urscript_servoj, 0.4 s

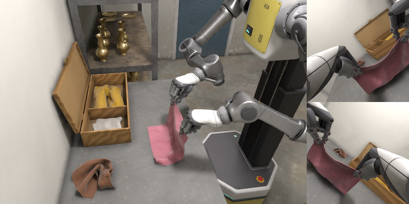R joints 46 7 -80 104 -18 -86 82, 528 186 152, 43 16 -89, 85 25 46, 0, tips 18 45 135, 17 60 136, 7 48 68, -11 47 60. L joints -11 35 -2 132 21 -51 18, 528 368 152, 45 -8 -89, -88 12 -46, 0, tips 18 -45 135, 17 -60 136, 7 -49 67, -11 -47 60. Torso joints 789. Base. Camera 710 924 742, -9 -78 -61, -99 12 0
servoj([0.8021, 0.1198, -1.3996, 1.8077, -0.3185, -1.5013, 1.4377]) # right
rq_move(255) # right
set_thumb([0.018, 0.045, 0.135]) # right
set_index([0.017, 0.060, 0.136]) # right
set_middle([0.007, 0.048, 0.068]) # right
set_ring([-0.011, 0.047, 0.060]) # right
servoj([-0.1949, 0.6079, -0.0338, 2.3083, 0.3631, -0.8820, 0.3170]) # left
rq_move(255) # left
set_thumb([0.018, -0.045, 0.135]) # left
set_index([0.017, -0.060, 0.136]) # left
set_middle([0.007, -0.049, 0.067]) # left
set_ring([-0.011, -0.047, 0.060]) # left
set_torso([0.789])
set_base([0.000, 0.000, 0.0000])

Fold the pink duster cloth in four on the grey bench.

servoj([0.7688, 0.1204, -1.3942, 1.8229, -0.2145, -1.5062, 1.4351]) # right
set_thumb([0.021, 0.069, 0.125]) # right
set_index([0.022, 0.036, 0.125]) # right
set_ring([-0.011, 0.046, 0.060]) # right
servoj([-0.2079, 0.6396, -0.0636, 2.3058, 0.4021, -0.9650, 0.3377]) # left
set_thumb([0.021, -0.070, 0.125]) # left
set_index([0.022, -0.035, 0.126]) # left
set_middle([0.007, -0.049, 0.068]) # left
set_ring([-0.011, -0.046, 0.060]) # left
set_base([0.000, 0.000, -0.0002])
